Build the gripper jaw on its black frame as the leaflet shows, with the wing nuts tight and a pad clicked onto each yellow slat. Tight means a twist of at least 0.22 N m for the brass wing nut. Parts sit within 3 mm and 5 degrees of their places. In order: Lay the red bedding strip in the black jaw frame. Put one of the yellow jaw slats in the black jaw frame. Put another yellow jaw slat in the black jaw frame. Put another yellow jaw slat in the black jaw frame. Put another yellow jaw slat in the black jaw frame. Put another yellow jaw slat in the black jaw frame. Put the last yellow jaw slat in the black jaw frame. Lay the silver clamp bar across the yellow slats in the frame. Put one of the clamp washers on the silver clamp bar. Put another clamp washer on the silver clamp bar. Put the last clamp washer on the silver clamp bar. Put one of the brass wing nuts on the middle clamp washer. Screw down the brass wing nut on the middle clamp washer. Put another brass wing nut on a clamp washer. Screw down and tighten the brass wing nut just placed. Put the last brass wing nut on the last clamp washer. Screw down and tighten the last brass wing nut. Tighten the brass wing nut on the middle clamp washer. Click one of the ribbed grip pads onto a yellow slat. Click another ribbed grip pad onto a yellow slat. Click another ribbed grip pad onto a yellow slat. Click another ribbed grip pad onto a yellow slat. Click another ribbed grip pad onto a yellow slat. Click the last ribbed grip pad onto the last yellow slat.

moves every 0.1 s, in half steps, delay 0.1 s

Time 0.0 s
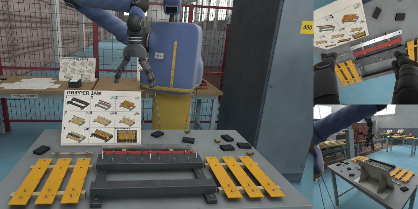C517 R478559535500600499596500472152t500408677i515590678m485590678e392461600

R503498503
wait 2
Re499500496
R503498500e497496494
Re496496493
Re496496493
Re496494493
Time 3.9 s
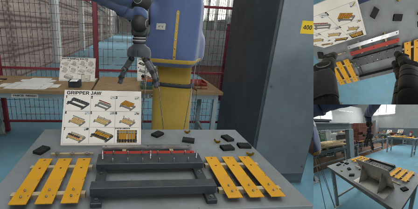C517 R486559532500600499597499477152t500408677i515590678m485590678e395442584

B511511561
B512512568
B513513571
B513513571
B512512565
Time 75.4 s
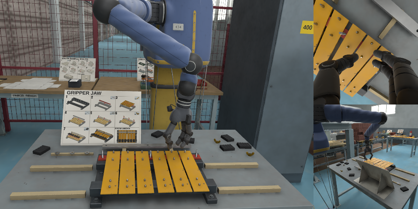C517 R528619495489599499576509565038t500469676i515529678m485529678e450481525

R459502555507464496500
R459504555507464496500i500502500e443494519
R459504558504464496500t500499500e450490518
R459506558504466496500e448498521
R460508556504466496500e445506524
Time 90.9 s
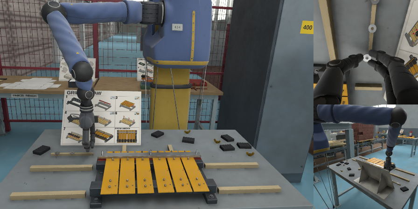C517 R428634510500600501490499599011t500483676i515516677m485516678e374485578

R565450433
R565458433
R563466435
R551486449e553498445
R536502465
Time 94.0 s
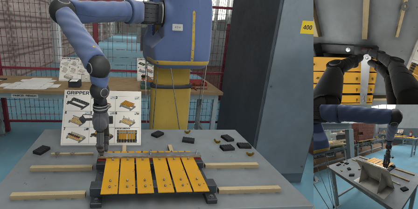C517 R449625486501600504490496599011t500482676i515516677m485516678e392483558

hold
hold
hold
R501502501
R501506501
R501508501
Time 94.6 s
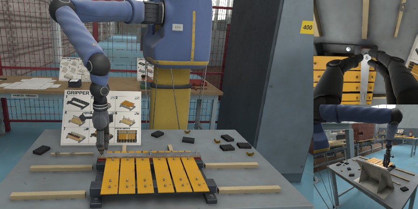C517 R449624486501600504490496599011t500482676i515516677m485516678e392482558

R503508503
R503508503
R501508501
R501508501
R501508504
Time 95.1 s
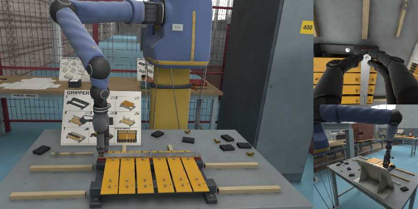C517 R449627486501600504490496599011t500482676i515516677m485516678e393484557

R501504504
hold
Rt500506497i500498499m500496498
hold
Rt500505498m500497499
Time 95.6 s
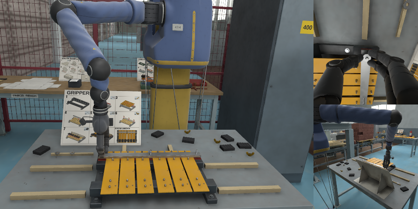C517 R449628486501600504490496599011t500482676i515515677m485515677e393485557

Rt500501500i500499500m500499500
Rt500499501i500500501m500500501
Rt500498500i500502500m500502500
Rt500497500i500504501m500504501
Rt500496500i500505501m500505501
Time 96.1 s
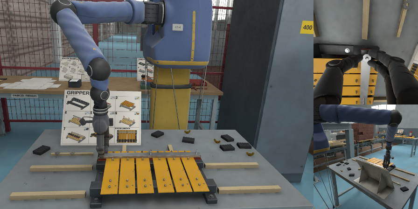C517 R449628486500600504490496599013t500481677i515516677m485516677e393485557

Rt500493500i500510501m500510501
R501502504i500512501m500511501
Ri500512502m500512502
Ri500510502m500510502
Ri500501501m500501501
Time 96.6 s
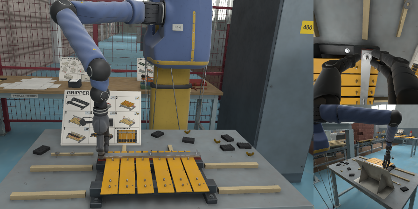C517 R449628486500600504490496599031t500473676i515527677m485526678e393485557

Ri500497500m500497500
Ri500496500
hold
hold
R501480501i500499500
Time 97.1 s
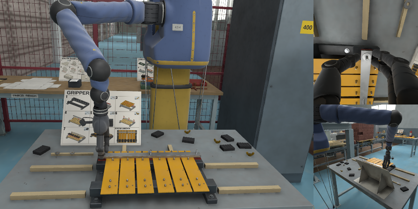C517 R449628486501600504490496599031t500473676i515526678m485527678e393485557

R499462504
R483458514
R463466525499500501500e470484527
R439480541e456484544
R422496552
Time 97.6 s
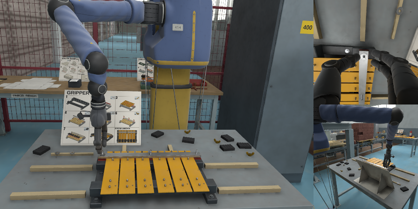C517 R445621489500600503490497599030t500473676i515526678m485526678e388481561

R413510557500500500500
R413516557
R416522555499500501500
R418530553
R425538552
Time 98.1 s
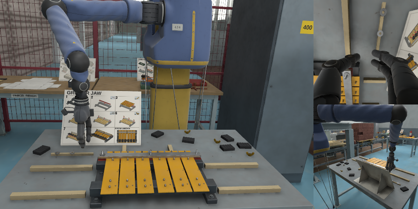C517 R422625503500600502490498599030t500473676i515526678m485526678e373481579

R433546546
R453548532e489512520
R472542520497500500500e500510500
R490520507e501508499
R500504506
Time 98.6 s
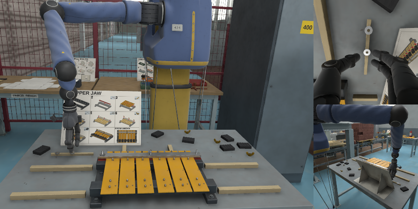C517 R407637512500600502490498599030t500473676i515526678m485526678e368484587

hold
hold
R501506501
R501516501501500501500
R501526501
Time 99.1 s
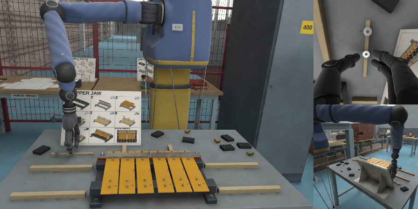C517 R406639513500600501490499599030t500473676i515526678m485526678e368484588

R503526500t500504500i500496500m500495500
R503516503i500495500m500494500
R501504504t500504500i500495500m500494500
Rt500504500i500495500m500494500
Rt500504500i500495500m500494500
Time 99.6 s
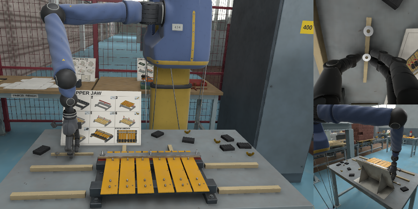C517 R406645513499600502490498599022t500477676i515521678m485521678e370487585

Rt500504500i500495500m500494500
Rt500499500i500495500m500497499
Rt500502499i500498499
Rt500505498i500497498m500495498
Rt500509497i500495497m500493497
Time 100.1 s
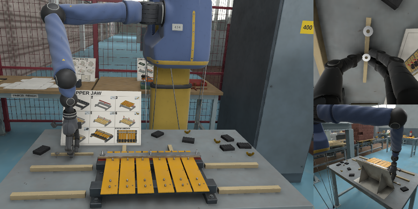C517 R406645513499600502490498599016t500479677i515517679m485517679e370487585

hold
R503494500t500506498
R503482500i500495499m500493498
R506468500
R517456500
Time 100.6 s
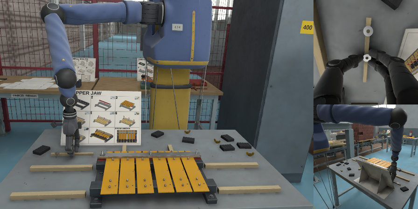C517 R406644513499600502490498599011t500482675i515516677m485516678e369487585

R533452496
R558450490
R582452486e523486463
R596456481
R601460479
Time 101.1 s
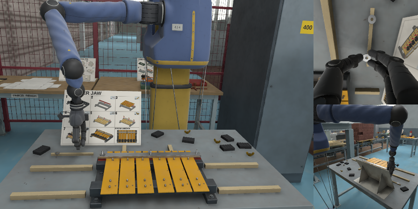C517 R418632510499600502490498599011t500482676i515515678m485515678e370483583

R602466481
R603468482
R603472482e550496440
R605474481
R606476479
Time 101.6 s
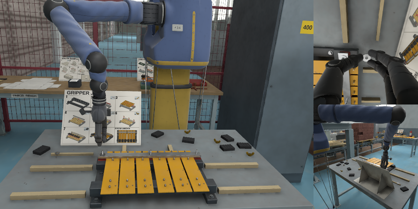C517 R445623504499600502490498599010t500482676i515515678m485515678e381481569

R606480479
R605482481e564502442
R605484481e567500442
R608488481e573504442
R606496482e571510447
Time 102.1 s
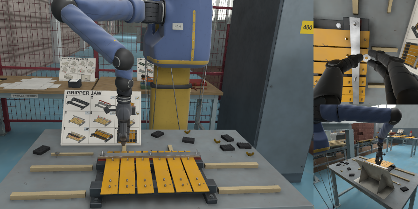C517 R473618498499600502490498599010t500482676i515515677m485515678e398481552

R603496479
R598506482
R574514486
R550526493
R523518500499500499500
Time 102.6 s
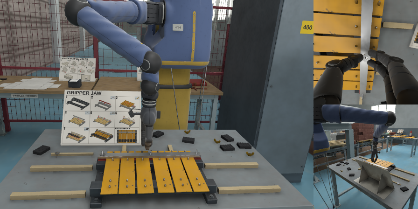C517 R499620492499600502490498599010t500482676i515515677m485515678e417484539

R507504501
hold
hold
R501502504
R501506504
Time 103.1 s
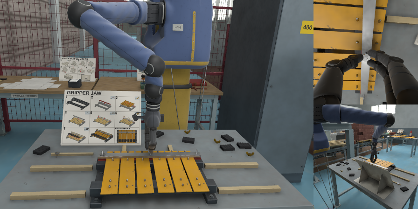C517 R502623492500600502490498599010t500482676i515514677m485514678e420486538

R500508503
R500508503
R501510504
R501510504
R501510501
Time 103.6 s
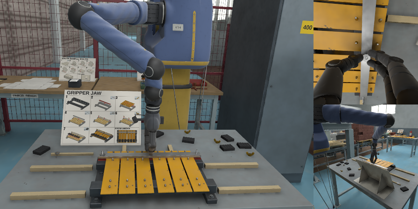C517 R501626492500600502490498599010t500482676i515514677m485514678e420488538

R501510501
hold
hold
R500494503501500501500
R500484503503500500500
